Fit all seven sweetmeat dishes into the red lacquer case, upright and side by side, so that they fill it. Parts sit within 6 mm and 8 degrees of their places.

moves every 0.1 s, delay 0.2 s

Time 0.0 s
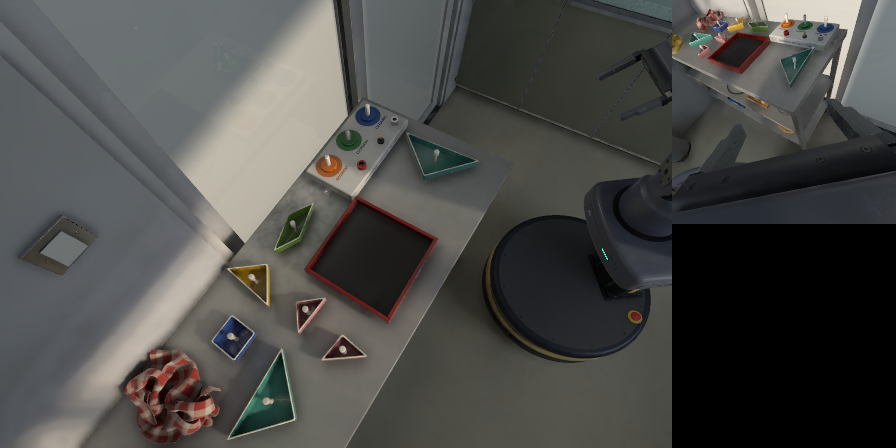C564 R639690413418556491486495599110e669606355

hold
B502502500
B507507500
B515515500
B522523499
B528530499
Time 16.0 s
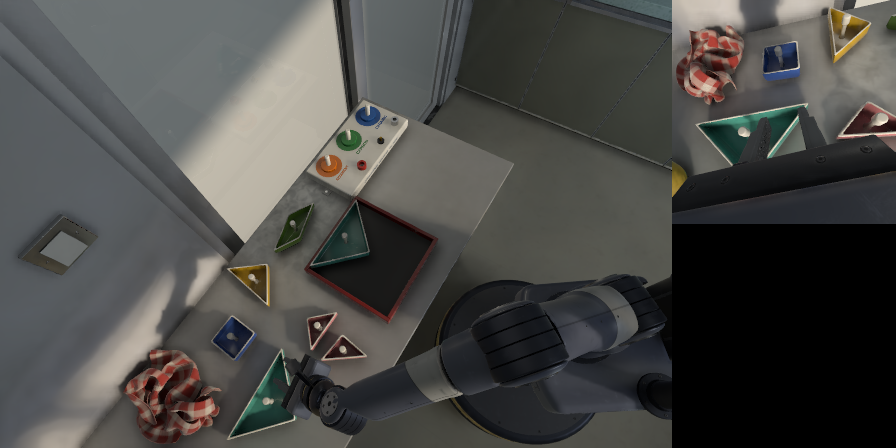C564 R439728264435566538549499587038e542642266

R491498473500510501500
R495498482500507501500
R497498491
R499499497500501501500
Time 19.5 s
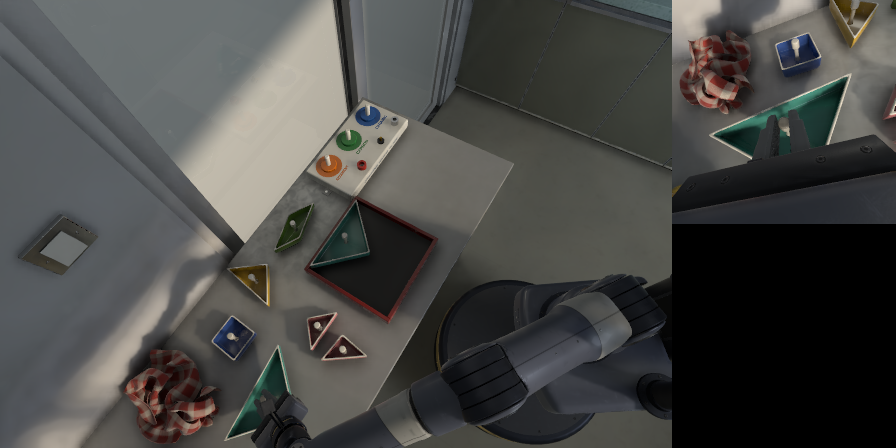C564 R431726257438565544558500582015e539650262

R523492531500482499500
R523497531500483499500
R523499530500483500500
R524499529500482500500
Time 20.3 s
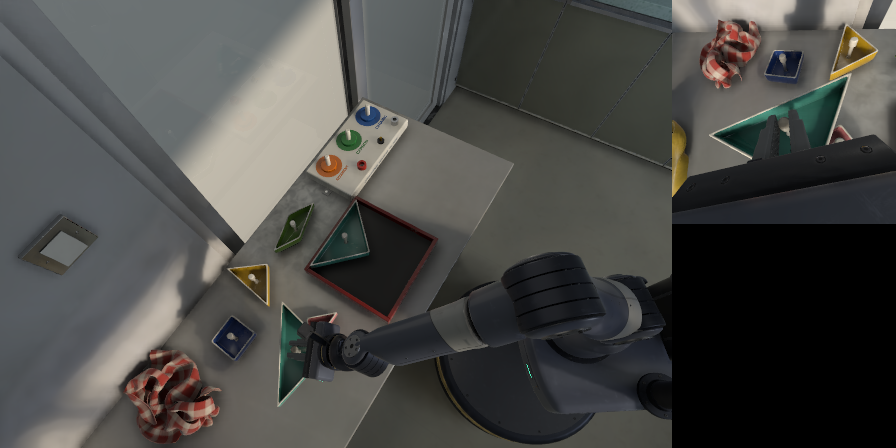C564 R450722282424565506508499600015e555625287

R523499529500482500500
R522499529500483500500
R521499528500483500500
R522499528500482500500
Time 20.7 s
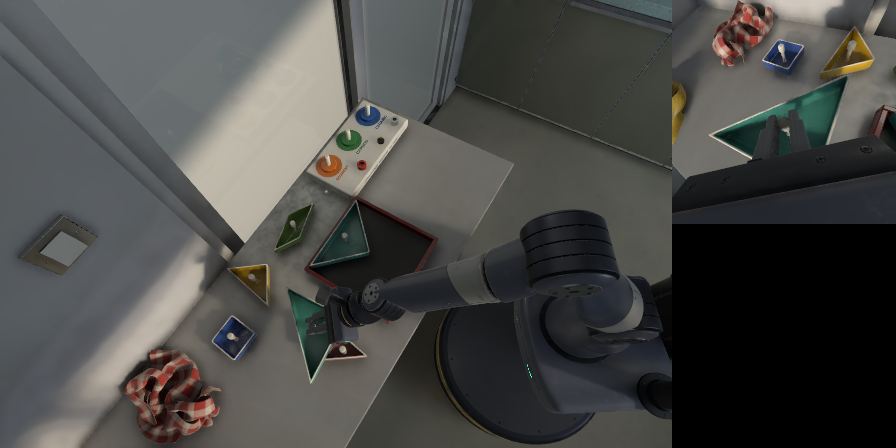C564 R460722295426565486481499598015e560621298

R522499529500482500500
R522498529499482500500
R522498528499483500500
R524499529500482500500
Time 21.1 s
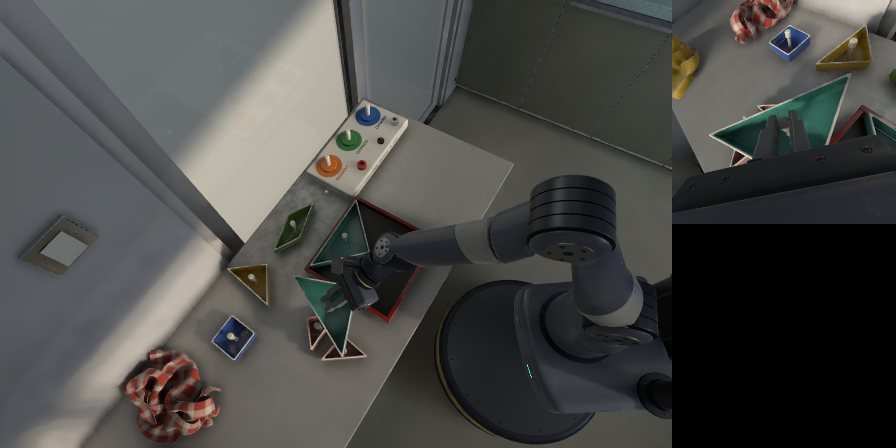C564 R469722307432565467455499589015e563621310

R525500530500482501500
R522505527500485501500
R518510522500489501500
R511512513500494500500
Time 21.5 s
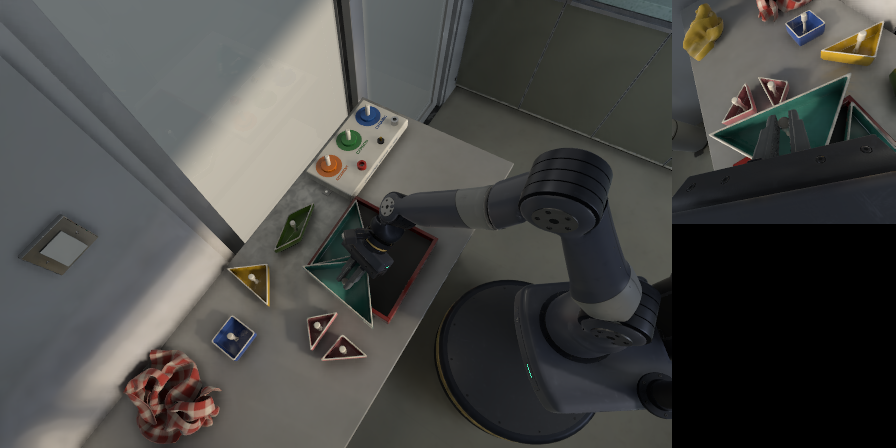C564 R480722320443565450433499574015e564624321

R504511505500497500500
hold
hold
hold
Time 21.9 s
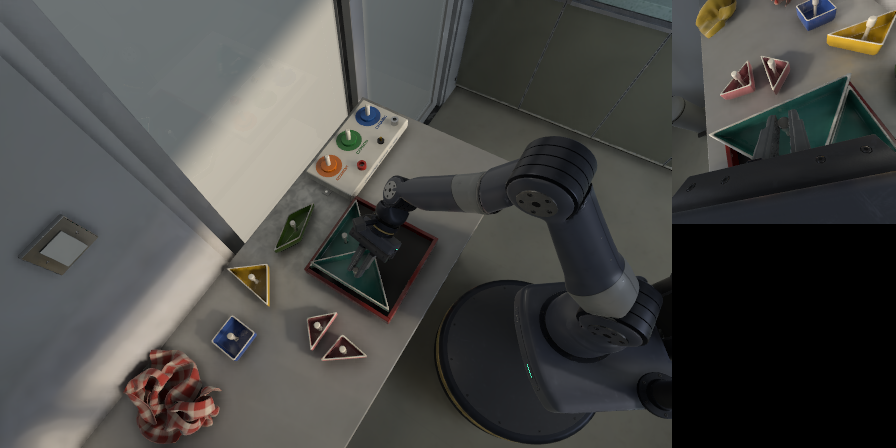C564 R484727325448565445427498568015e562627325

R501499500
hold
hold
R501499499
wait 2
R501499500
hold
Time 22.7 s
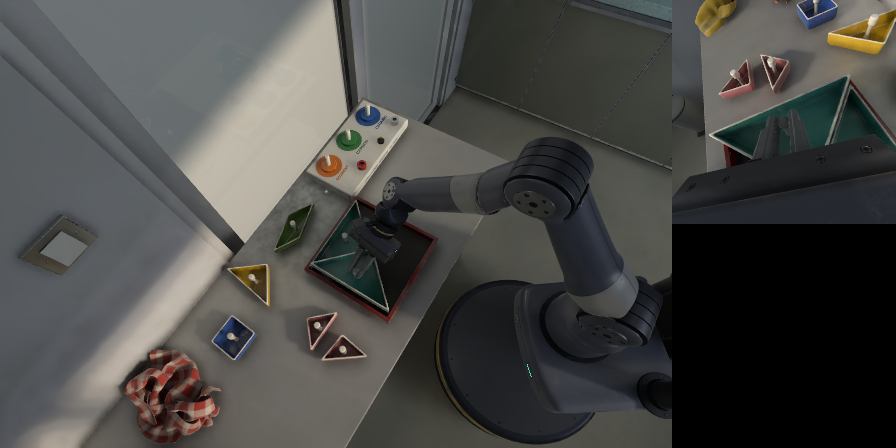C564 R484727324448565445427498568015e562627325

hold
R501500500
R500501500
R500502499
R501504499
R501505500
R501505500
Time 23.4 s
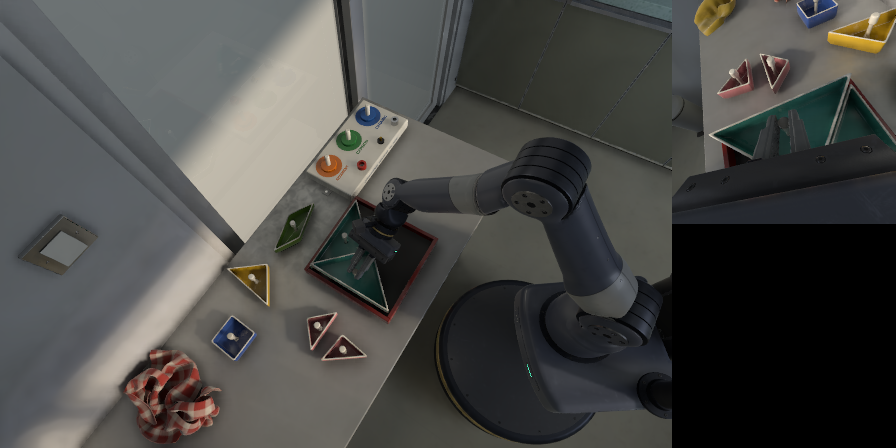C564 R484729324448565445427498568015e561628325

R501504500
R501504500
R501504500
R501504500
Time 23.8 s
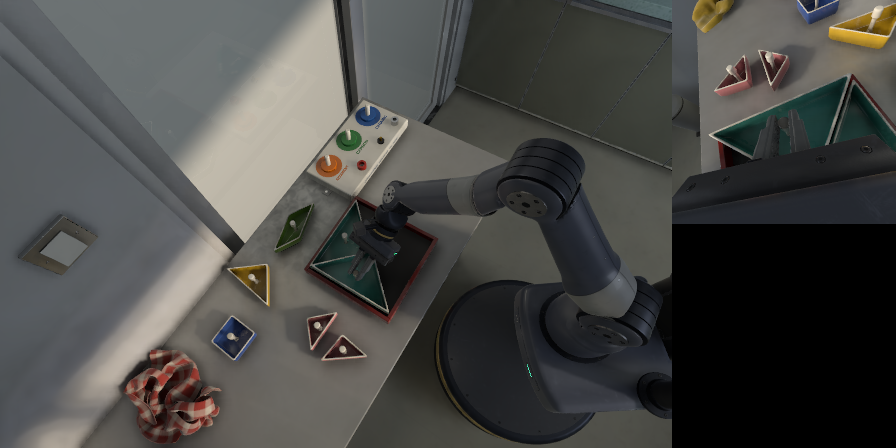C564 R484732324448565445427498568015e560629326

R500504500
R498504500
R497503501
R497503501
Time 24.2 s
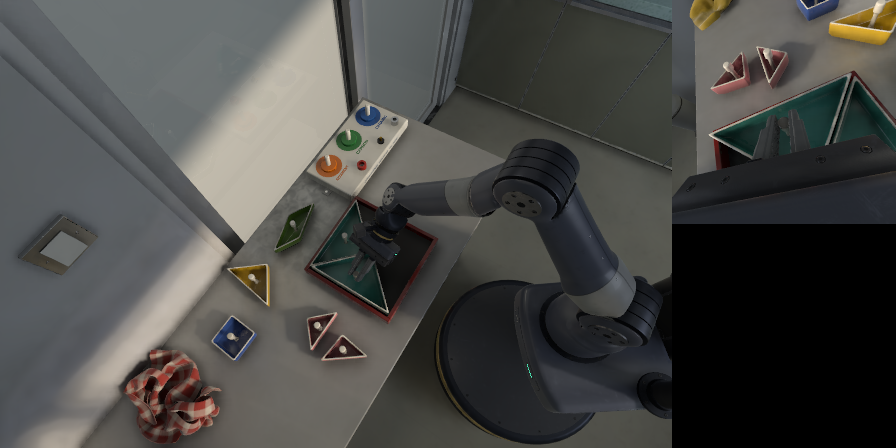C564 R483734324448565445427498568015e558631327

R498503500
R499503500
R500503500
R501502500
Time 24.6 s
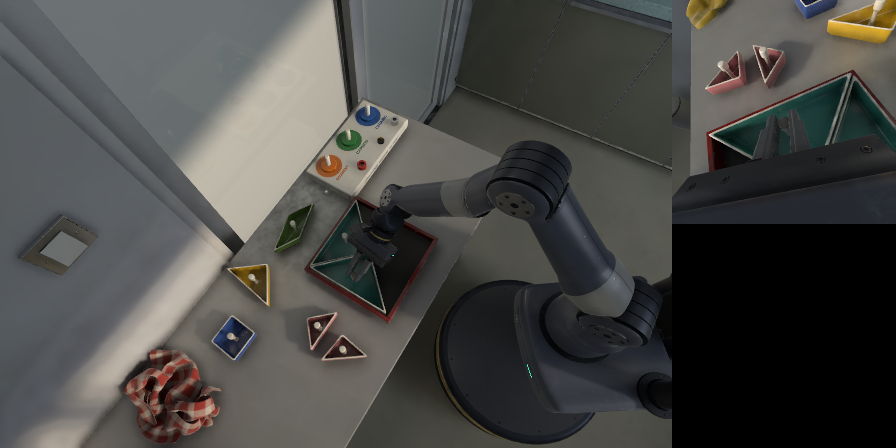C564 R482736325448565445427498568015e557633327

hold
R501500500
hold
hold
R501500500500500500512
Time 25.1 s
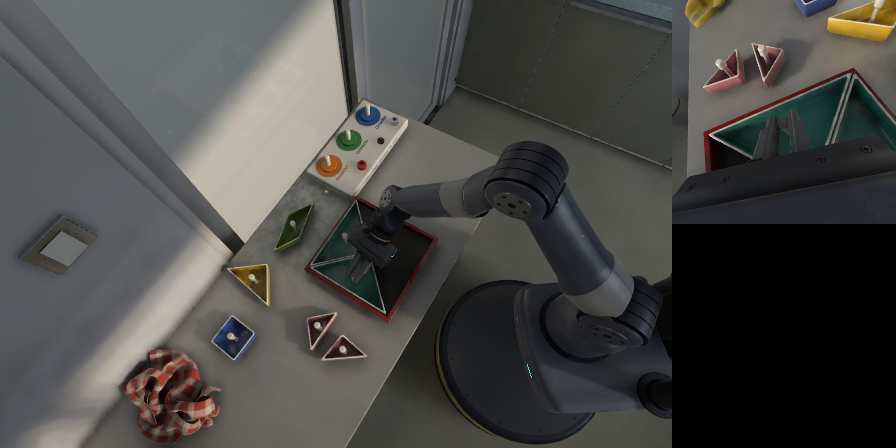C564 R482737325447565445427498568015e556633328

hold
hold
hold
R500498499
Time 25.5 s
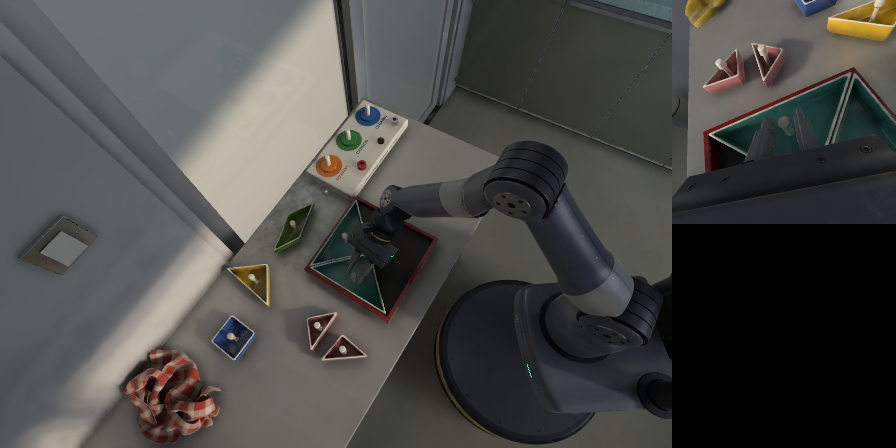C564 R482737325447565445427498568027e556633328

R500492499
R498486500500501500511
R487481501500503500500
R474481502500506500500
R461488502500509499500
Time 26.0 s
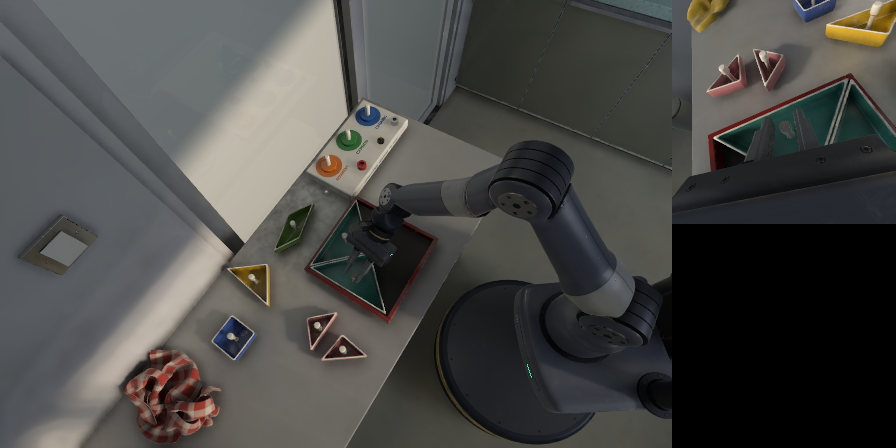C564 R479732325446565446428498570037e558631326

R453496503500511499500
R449500503500512500500
R448500503500513500500
R448499503500513500500
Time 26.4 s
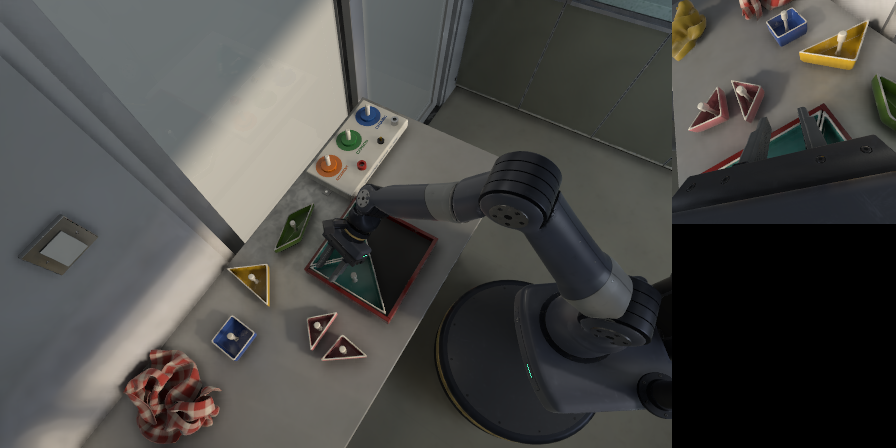C564 R460729326440566454439500579038e551635323

R449499504500513500500
R450500504500512500500
R450500503501512501500
R455499503501511501500
